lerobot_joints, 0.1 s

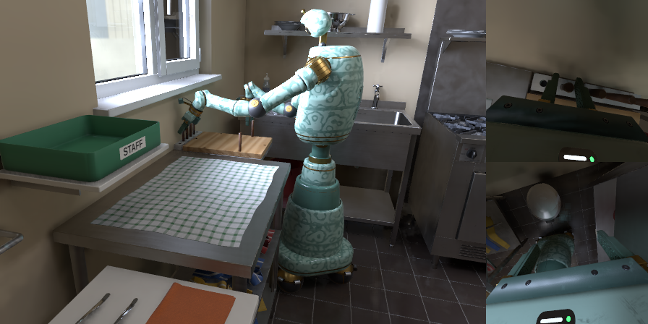R joints 29 -14 14 95 94 155 98, 466 -242 900, 0 0 -100, 0 -100 0, 110. L joints 56 21 -34 58 51 -75 39, 697 284 951, 57 0 -82, 1 -100 1, 31. Torso joints 395. Base. Camera -38 1885 1413, 23 -91 -34, -97 -26 3
{"right_j1.pos": 29.3, "right_j2.pos": -13.9, "right_j3.pos": 14.3, "right_j4.pos": 95.0, "right_j5.pos": 93.8, "right_j6.pos": 154.7, "right_j7.pos": 97.5, "right_grip.pos": 100, "left_j1.pos": 55.5, "left_j2.pos": 21.5, "left_j3.pos": -34.4, "left_j4.pos": 58.5, "left_j5.pos": 50.9, "left_j6.pos": -75.2, "left_j7.pos": 38.6, "left_grip.pos": 28, "t1.pos": 395.0, "forward.pos": 0.0, "left.pos": 0.0, "turn_left.pos": 0.0}

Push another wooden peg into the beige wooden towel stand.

{"right_j1.pos": 29.3, "right_j2.pos": -13.9, "right_j3.pos": 14.3, "right_j4.pos": 95.0, "right_j5.pos": 93.8, "right_j6.pos": 154.7, "right_j7.pos": 97.5, "right_grip.pos": 100, "left_j1.pos": 55.4, "left_j2.pos": 21.6, "left_j3.pos": -34.4, "left_j4.pos": 58.7, "left_j5.pos": 50.9, "left_j6.pos": -75.4, "left_j7.pos": 38.7, "left_grip.pos": 0, "t1.pos": 395.0, "forward.pos": 0.2, "left.pos": 0.0, "turn_left.pos": 0.0}
